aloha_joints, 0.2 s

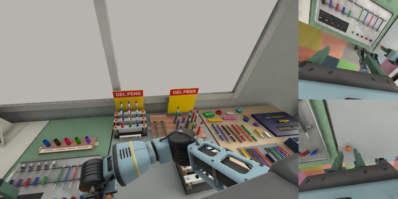R joints 72 -4 -96 86 -120 85 -81, 317 106 35, 1 0 -100, -10 -100 0, 32. L joints 108 83 -98 129 -91 88 -135, 327 382 237, 1 1 -100, 0 -100 -1, 110. Torso joints 501. Base. Head -16 36. Camera 120 -24 647, 78 -22 -59, -27 -96 0
[1.890, 1.450, -1.709, 2.244, -1.583, 1.543, -2.348, 1.00, 1.258, -0.069, -1.670, 1.504, -2.092, 1.487, -1.421, 0.29, 0.501, 0.000, 0.000, 0.000, -0.278, 0.630]

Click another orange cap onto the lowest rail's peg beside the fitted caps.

[1.889, 1.450, -1.709, 2.244, -1.583, 1.543, -2.348, 1.00, 1.258, -0.067, -1.671, 1.505, -2.094, 1.483, -1.421, 0.29, 0.501, 0.000, 0.000, 0.000, -0.279, 0.631]
